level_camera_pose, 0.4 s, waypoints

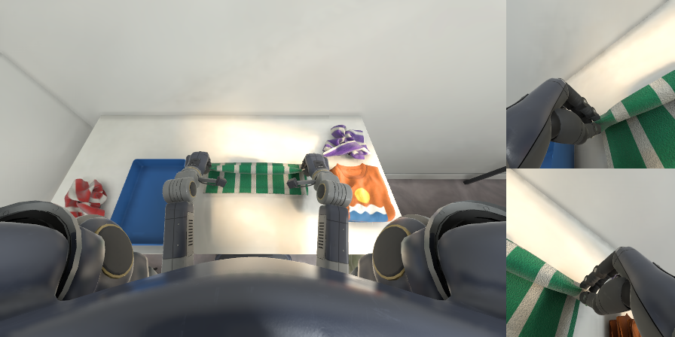R 207 594 315, 1 96 27, 6 -27 96, 0, tips 16 37 125, 23 52 126, 5 52 126, -12 47 122, -28 49 109. L -181 595 323, 0 97 26, 2 26 -97, 1, tips 14 -37 126, 20 -53 126, 3 -53 127, -13 -47 122, -28 -49 109. Base. Head 0 62. Camera 666, 0 88 47, 100 0 0
R552649329501596527506473596000t500500500i500500500m500500500r500500500l500500500 L455649331500597526502526403001t500500500i500500500m500500500r500500500l500500500 B500500500 E500500

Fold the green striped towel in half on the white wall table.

R551655320501594533506467594000t501519493i498487495m500494497r500501500l500501500 L455655322500594534502534406001t504474490i499515494m501509496 B499500500
